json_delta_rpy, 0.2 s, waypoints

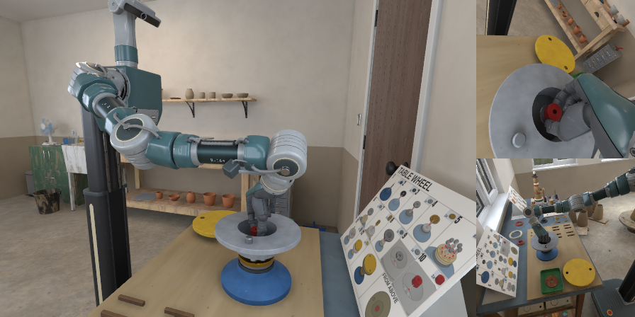R 588 -226 140, -1 -1 -100, -55 84 0, 14, tips 14 26 124, 15 67 125, 7 44 73, -10 41 64, -21 39 58. Base. Camera 701 -738 400, -29 94 -17, 95 30 1

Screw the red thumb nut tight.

{"arm": {"position": {"x": -0.2, "y": -0.1, "z": 0.1}, "rotation": {"roll": 0.0, "pitch": 0.1, "yaw": -27.0}, "grip": 0.00, "thumb": {"thumb_x": 3.2, "thumb_y": 17.4, "thumb_z": -4.9}, "index": {"index_x": 2.9, "index_y": -16.4, "index_z": -4.9}, "middle": {"middle_x": 0.0, "middle_y": 0.0, "middle_z": -3.0}, "ring": {"ring_x": 0.0, "ring_y": 0.0, "ring_z": -3.0}, "little": {"little_x": 0.1, "little_y": 0.0, "little_z": -1.9}}, "base": {"forward": 0.0, "left": -0.1, "turn_left": 0.0}}
